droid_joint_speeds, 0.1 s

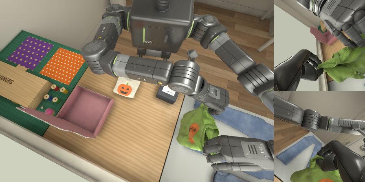R joints 112 -1 -78 75 109 -54 -10, 433 237 323, 2 24 -97, 4 97 24, 0, tips 14 45 122, 22 56 126, 3 56 125, -13 48 122, -27 51 110. L joints 103 35 -51 55 107 -97 -67, 603 227 352, 26 -14 -96, 4 99 -14, 0, tips 17 -43 122, 22 -58 126, 4 -56 124, -13 -52 122, -27 -54 110. Torso joints 207. Base. Camera 613 -1 779, -36 -8 -93, -19 98 -1

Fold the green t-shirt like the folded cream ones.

[0.05, -0.04, -0.37, -0.12, 0.27, 0.30, -0.23, 1.00, 0.000, 0.000, 0.000, 0.000, 0.000, 0.000, 0.000, 0.000, 0.000, 0.000, 0.000, 0.000, 0.000, 0.000, 0.000, -0.02, -0.02, -0.08, -0.16, 0.02, 0.05, -0.19, 1.00, 0.000, 0.000, 0.000, 0.000, 0.000, 0.000, 0.000, 0.000, 0.000, 0.000, 0.000, 0.000, 0.000, 0.000, 0.000, -0.011, 0.000, 0.000, 0.00]
